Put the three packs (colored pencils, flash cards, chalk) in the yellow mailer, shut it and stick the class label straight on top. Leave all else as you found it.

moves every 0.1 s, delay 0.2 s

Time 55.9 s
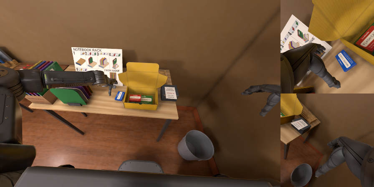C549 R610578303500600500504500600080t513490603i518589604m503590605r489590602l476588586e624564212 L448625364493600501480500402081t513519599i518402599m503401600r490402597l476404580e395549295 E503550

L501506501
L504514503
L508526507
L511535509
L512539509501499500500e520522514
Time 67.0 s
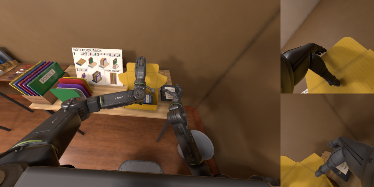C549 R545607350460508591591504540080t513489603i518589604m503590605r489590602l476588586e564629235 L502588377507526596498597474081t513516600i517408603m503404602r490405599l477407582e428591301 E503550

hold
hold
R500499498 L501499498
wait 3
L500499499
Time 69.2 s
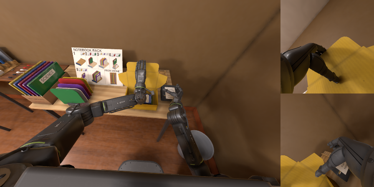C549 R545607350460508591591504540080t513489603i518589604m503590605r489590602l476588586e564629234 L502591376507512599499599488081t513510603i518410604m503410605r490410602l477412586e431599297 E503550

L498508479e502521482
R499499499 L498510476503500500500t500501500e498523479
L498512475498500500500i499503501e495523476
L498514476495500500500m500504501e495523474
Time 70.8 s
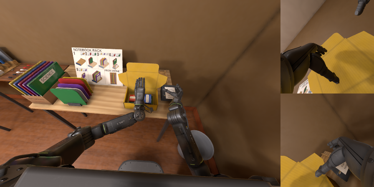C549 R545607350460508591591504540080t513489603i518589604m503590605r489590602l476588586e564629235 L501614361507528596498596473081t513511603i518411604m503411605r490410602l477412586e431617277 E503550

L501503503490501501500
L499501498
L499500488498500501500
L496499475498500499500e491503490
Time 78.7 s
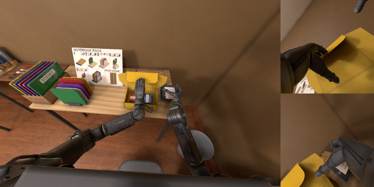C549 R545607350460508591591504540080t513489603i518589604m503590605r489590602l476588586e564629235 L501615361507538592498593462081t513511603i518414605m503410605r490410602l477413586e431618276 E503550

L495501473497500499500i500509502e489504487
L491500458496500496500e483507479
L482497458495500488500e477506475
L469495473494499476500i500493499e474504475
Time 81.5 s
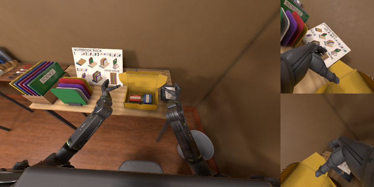C549 R543607357461507592592504539080t513489603i518589604m503590605r489590602l476588586e564628245 L455606363552507585585496448081t513511603i517411604m504410605r490410602l477413586e415622255 E503550

R480498541500504499500 L527500539500495501500
R482498530500505500500 L524499528500495500500
R483498517499505500500 L521498515500495500500e527497520
R484499507499506500500 L519499505500494501500e519498514
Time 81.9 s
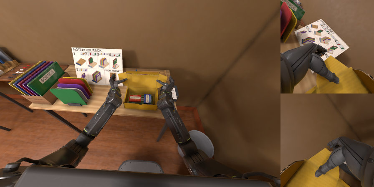C549 R536607373465507593594503535080t513489603i518589604m503590605r489590602l476588586e556625259 L464607378548508588588496453081t513511603i517411604m504410605r490410602l477413586e429622266 E503550

R487499499500508499500 L513499498500492501500e517499507
R491499493500510499500 L508500493500490501500e518502502
R491499487500510499500e488499500 L506499487500490501500l500501501
R490500482500508499500i500495502e497501498 L507499482500491501500i500504502
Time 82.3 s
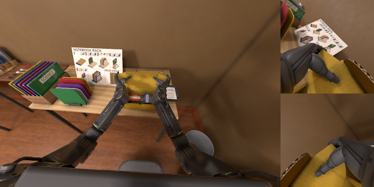C549 R532607376472508596596503527080t513489603i518593603m503590605r489590602l476588586e549624261 L469607380541508591591497459081t513511603i518408603m504410605r490410602l477413586e435622269 E503550

R487499478500503500500i500493503e503503493 L509499477500496500500i500506502l500501501
R485499476500497500500i500491504e506505487 L512499474500502499500i500509503l500501500
R482499476500490501500i500490504e510507483 L514499473500509499500i500510504
R482500477500485501500i500491503e516507481 L515499474500514499500i500509503e486506479
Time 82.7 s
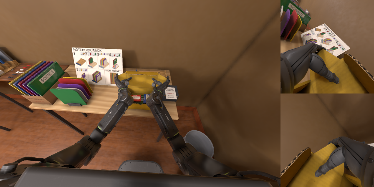C549 R530607370480508598598503520080t513490603i518594602m503590605r489590602l476588586e549625259 L470607375533508594594498467081t513511603i518407602m504410605r490410602l477412586e437624266 E503550

R482500480500482501500i500493502e521506482 L515499477500518499500i500506502e481504480
R484500482501480502500e526503484 L514499479500520498500l499499499e475501484
R488499484501479502500i499497501 L510498482500521498500
R492498485501478502500i499499501 L507498484500522498500
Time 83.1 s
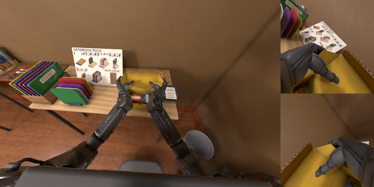C549 R524607364465508593594504535080t513490603i518586605m503590605r489590602l476588586e554627254 L475607367547509588588496453081t513511603i518414605m504410605r490410602l477415587e432625260 E503550

R494497487500478502500i499499500e536497491 L504497486501523498500i499501500
R495497488500478502500i500499500e537494494 L504497487501523498500l499497498
R494496490500478502500i500499500 L505497489500523498500l499495497
R492497492501478502500i500501500 L507497491500522498500i500506501l499496498
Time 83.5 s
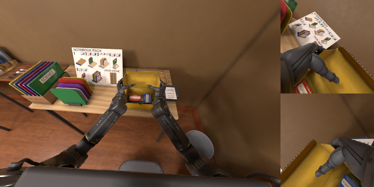C549 R520606359444507582583506556080t513489603i517586605m503590605r489590602l476588586e566626250 L478606362567507574575495434081t513511603i517412604m503410605r490410602l477415588e419622258 E503550

R492498496501480502500 L508498495500520498500
R492499499500483501500i501501500 L508498498500517498500i501507502
R495499500500488501500i501500500 L506499499500512499500i501507502
R499499500500494500500i501500500 L501499500500506500500i501507502
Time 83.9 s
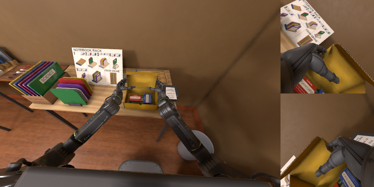C549 R517606356426505567568507573080t513489603i517589604m503591605r489590602l476588586e576623252 L480606359582505557557493418081t513511603i517413604m503410605r490410602l476412586e409617260 E503550

R514500501500501500500m500497501 L487500502500499501500i500507502m500502501
R531497501500508499500m500496501e511498493 L470497505500492501500e489496495
R554484498500514498500m500496501e521494489 L447484506500486502500e478490490
R567470495500516496500i500502499m500499500e534486490 L433470505501484504500e466479491
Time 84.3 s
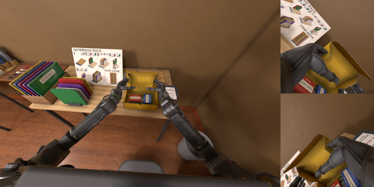C549 R518606356423505563563507577080t513490603i518587605m504591605r489590602l476588586e580621252 L479606359585505552552493415081t513511603i518420606m504411605r490410602l476412585e406615260 E503550

R560462497501505485500m500501500 L441462506504495515500i500496499m500499499e450455504
R542463502501490472500 L460462509506510527500i500490498
R519470510501476461500i500503499 L484470513507525538500i500490497
R504478515500468456500 L498479515506532543500i500493498
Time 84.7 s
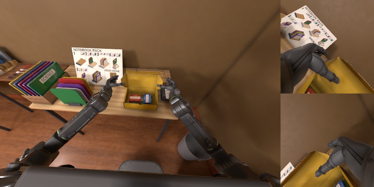C549 R537597356431511571572501569080t513489603i518586605m504589606r489590602l476588586e595612252 L461598362578511561561499421081t513511603i518420607m503411605r490410602l476412585e392603261 E503550

R498485515499467458500 L504485514505532542500e474410540
R497487513499469462500 L504487512505530538500e487416537
R497488511499472465500 L504487510505528535500e498420535
R496488510499474468500 L505487509505526531500e506424533
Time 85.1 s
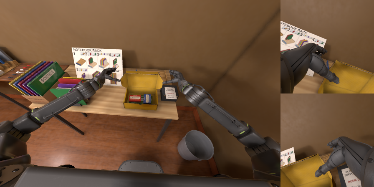C549 R537592360424545547539474588080t513489603i518588604m504590606r489590602l476588586e612585264 L461593366582545535526525407081t513511603i518412605m503410605r490410602l476411585e382575273 E503550

R496490510499476470500 L505488509504523529500e511440529
R495490509499478472500 L506489509504521528500e514463524
R492490511499475469500 L510489509504524531500
R489488513499470463500 L515488509505531537500
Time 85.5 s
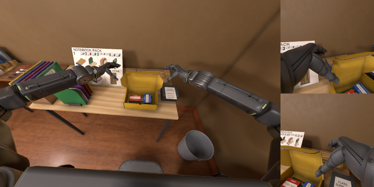C549 R536590363434571525502468595080t513489603i518589604m504590606r489590602l476588586e614565274 L462590369569570516489532406081t513511603i518411604m503410605r490410602l476411585e384555282 E503550

R485487514499465458500 L519487510505536542500
R482486513499462455500 L520487511505539545500
R483488511499464459500 L519489510505536541500
R486490508499470466500 L515490507504529534500e545478531
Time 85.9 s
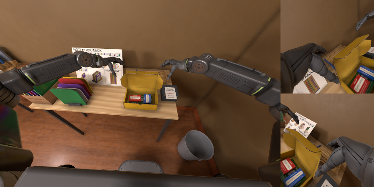C549 R534588367462592508460476589080t513489603i518589604m504590606r489590602l476588586e605553286 L466588372538592502448523418081t513511603i518411604m503410605r490410602l476411585e394551294 E503550

R491492504499480476500 L510493503503520523500e532482519
R495495501500489486500 L505495500502510513500e519490511
Le509496505
R499499499 L500499499501501502500
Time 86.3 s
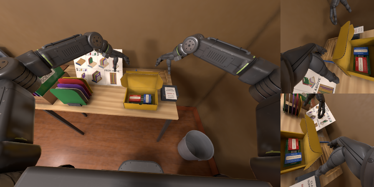C549 R530585369498600500429499570080t513489603i518589604m504590606r489590602l476588586e593547295 L469585374502600499419501441081t513511603i518411604m503410605r490410602l476411585e406545301 E503550

hold
hold
hold
hold
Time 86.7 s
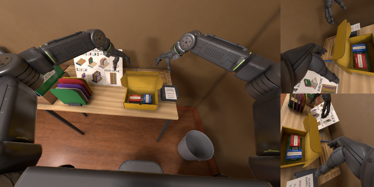C549 R530585370500600500428500569080t513489603i518589604m504590606r489590602l476588586e593547295 L469585374500600500419500441081t513511603i518411604m503410605r490410602l476411585e406545301 E503550

R499508500t500505501i500495501m500494500r500494500l500496502 L501508500t500495502i500505501m500505501r500506500l501504502
R498518502t500511501i500489501m500489500r500489500l500492504 L502519501t500490502i500511501m500510501r500512500l501509505
R496533505t500506502i500497501m500497500r500493500l500495503 L503533504t500490501m500511500r500506500
R494542507t500517503i500492501m500496500r500495500l500496502e491518506 L504542505t500495500i500501499m500504500r500505500l500504502
R491545506501499500500t500503500i500500499m500497500r500497500l500501499e490519507 L507544504501499500500t500497500i500498499l500502501
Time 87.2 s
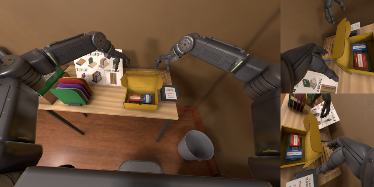C549 R530591371500600500428500569072t513497605i518582606m504583606r490581602l476582589e592549296 L470592376500600500419500441069t512502605i518422606m504420605r490419602l477420590e407547302 E503550

R487540504502499500500t500498499l500498501 L511540501502499500500t500499500i500502500m500502500e508517505
R481527499504500500500i500502499m500497500 L518527496505499500500t500504499i500502500m500502500e506509504
R476515493507500500500t500498498i500499499 L523515490507500500500t500499499m500502500e503502502
R477508484511500499500 L520508481511500499500t500492501i500504501m500501500e492498496
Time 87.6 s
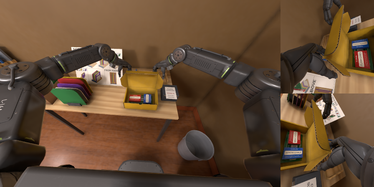C549 R526603372500600501427499569067t512499605i518580606m504579606r490578602l476580590e589554298 L473603376500600501419501441067t512501605i518422605m504421605r490421602l477421590e409552303 E503550

R482508475515500499500t501503500i500499500e513503492 L514508472515500499500t501481501i500509501m500504500e482497490
R488511467518500499500t501516501i500493501m500495499r500495500l500495502 L506511466518500499500i500509501r500505500l500504501e473499484
R492515463520500499500t501503500i500499500m500500499r500499500l501500500 L502515462520500498500t501486499i500508499m500504499r500506500l500505502e471505482
R494519463521500499500t502502501i500501500m500501500r500501500l500501500 L501519462521501498500t501492499i500504499m500503500r500506500l500505501
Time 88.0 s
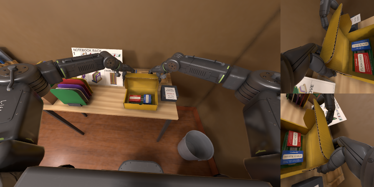C549 R520606367502599516428490568063t511500604i518576606m504576605r490577602l476578591e592555296 L478607370500599516420510441051t512491606i517429606m504425605r490423602l477422591e404552301 E503550

R495523466522500499500t503499500i500503499l500502499 L500524464521501498500t501499499i501501499m500501500r500504500
R496526469522500499500 L499527468521501498500t502504500i501500500m500499500l500502500
R497528472522500499500t504503501 L499529472521501498500t502505500i502499500
R498527477519500499500t504503501 L499528477518500499500t502505500i502499500m500498500
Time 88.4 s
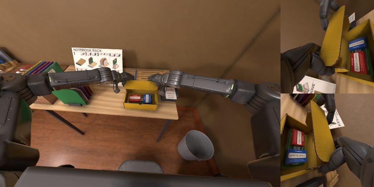C549 R519613357502592539427475564066t511499604i517578605m504577605r490578602l477579590e600564290 L477613360503592539420525446051t511490605i516428605m504427605r490429602l477428592e395560294 E503550

R498525483515500499500t503504501i501500501 L498526482514500499500t502503500i502499500
R498517490t503505501 L498519488509500500500t501502500
R499510495504501499500 Lt501502500m500499500
Rt502506501i501498501 Li501501501
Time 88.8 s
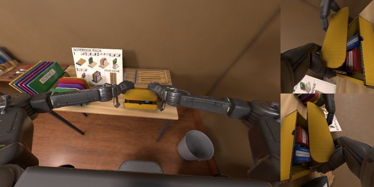C549 R519620351502583555427464558067t513499604i517580605m504577605r490578602l477579590e602576284 L477620354504584555420536452060t511497605i517425605m504425605r490429602l477428592e391573287 E503550

Ri501497500
Lt501500500
Rt500506501i500499500m500499500r500496500l500496502 Lt501500500
Rt500510501i500497501m500498500 L496498498i501501500
L490492496t500499500i500500499
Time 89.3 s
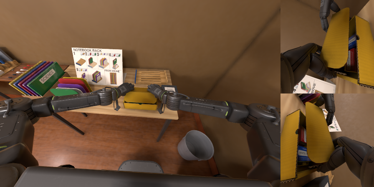C549 R519621351502583556427463557066t513500604i518579605m504577605r490578602l477579590e602577283 L477621354505583556420537452062t511499604i517424605m504424605r490429602l477428592e391574287 E503550

Rt501507501i500495501 L482479493496499501500t500501500i500499500m500499500r500499500l500499500
Rt501503500 L475462492490499501500t500502500i500498500m500498500r500498500l500498500
Ri500496500r500499500 L483452493483493500500t500505500i500494500m500493500r500491500l500492498e490452501
Rt501501500i500496500 L502455494477484497500t501504500r500489500l500490496e506457516
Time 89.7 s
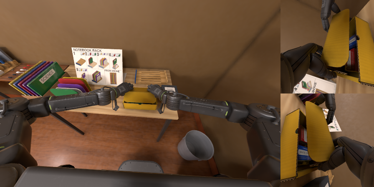C549 R518621351503583556427463558060t513505605i517580606m504576605r490574602l477575592e602577283 L474618352504584554420535451064t511499604i517423605m504424605r490429602l477427592e387569284 E503550

Rt501500500i500498500 L524466494474474496500i501496500r500490500
L540479495473467495500t501501500r500495500
Rt501500500 L549488495474463496500
Rt501500500 L552493495475462496500e567487549
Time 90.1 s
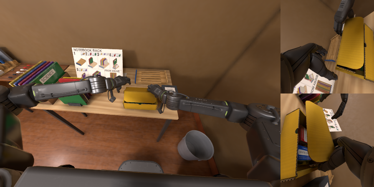C549 R519621351503583556427464558062t513503605i517580605m504575605r490573602l477575592e602577284 L476605350498596529436521427075t512504604i517417605m504417605r490417602l478419589e392558292 E503550

Rt501500500i500499500m500501500 L551500495477463496500e568482543
Rt501500500e499500501 L545511495480467496500e565479533
L534524496486474497500e553484523
L520533497494485498500e534488513
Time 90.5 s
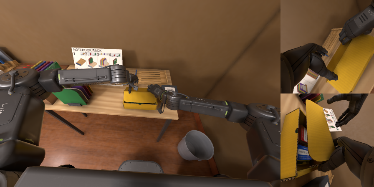C549 R519621351503583556427464558063t512502605i517580605m504576605r490573602l477575592e602577283 L491604348497600504467503406075t512504604i518417605m504417605r490416602l478419589e413553306 E503550

Rt501500500 L508535497501493498500e520496507
L501533496506498498500e509504503
L499524496506500499500
hold
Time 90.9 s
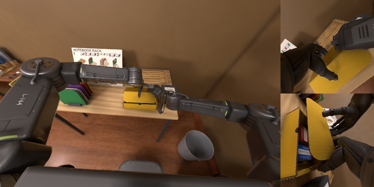C549 R519622351503583556427464558064t512502604i517580605m504576605r490573602l477575592e602577283 L498616347500600497485497401075t512504604i518417605m504417605r490416602l478419589e422552309 E503550

L499506498t501500500
Rt500501500
Rt500499500i501498500m500501500r500505500l500504498 Li500501500
hold
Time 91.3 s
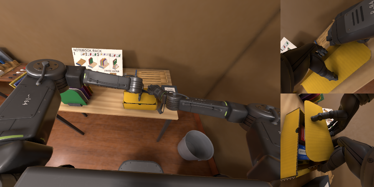C549 R519622351503583556427464558064t513501604i517579605m504576605r490573602l477575592e602577283 L497619346500600501485501401076t512505604i518416605m504417605r490416602l478419589e422553310 E503550

R500498498 Lt500493501i500504501m500502500r500502500l499502501
R505493495 L500501499502500499500t500490501i500505501m500503500r500506500
R512486492499500500500t500501500l500501500 L500503499505500499500i500505501r500506500l499502501
R520470489494500500500 L499505498509500499500i500506501m500504501r500505500
